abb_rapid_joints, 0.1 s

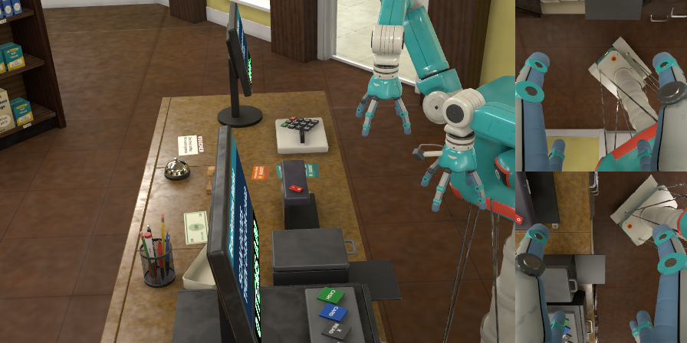R joints 12 147 13 120 -29 81 120, 277 -315 351, 0 0 -100, 0 100 0, 126, tips 0 -73 123, 72 0 123, 0 72 123, -72 0 123. L joints 113 19 -71 85 -68 93 2, 348 -69 275, 0 0 -100, 0 -100 0, 126, tips 0 73 123, 73 0 123, 0 -73 123, -73 0 123. Torso joints 471. Camera 1560 536 1116, -60 -61 -51, -70 72 -4
T_ROB_R: MoveAbsJ [11.6,146.8,13.3,120.2,-29.1,80.6,120.1], vmax, fine, tool0;
T_ROB_R: g_MoveTo 126.1;
T_ROB_R: Set_thumb [0.0,-72.5,123.2];
T_ROB_R: Set_index [72.4,0.0,123.3];
T_ROB_R: Set_middle [0.0,72.4,123.3];
T_ROB_R: Set_ring [-72.4,0.0,123.3];
T_ROB_L: MoveAbsJ [113.2,19.1,-70.6,85.5,-68.4,93.2,1.6], vmax, fine, tool0;
T_ROB_L: g_MoveTo 126.1;
T_ROB_L: Set_thumb [0.0,72.7,123.1];
T_ROB_L: Set_index [72.8,0.0,123.1];
T_ROB_L: Set_middle [0.0,-72.8,123.1];
T_ROB_L: Set_ring [-72.8,0.0,123.1];
Set_torso [471.3];

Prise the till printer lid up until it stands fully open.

T_ROB_R: MoveAbsJ [13.5,136.2,12.2,123.1,-39.7,78.8,121.3], vmax, fine, tool0;
T_ROB_R: g_MoveTo 111.7;
T_ROB_R: Set_thumb [0.0,-60.5,123.2];
T_ROB_R: Set_index [60.4,0.0,123.3];
T_ROB_R: Set_middle [0.0,60.4,123.3];
T_ROB_R: Set_ring [-60.4,0.0,123.3];
T_ROB_L: MoveAbsJ [113.2,18.9,-70.7,85.2,-68.5,93.2,1.5], vmax, fine, tool0;
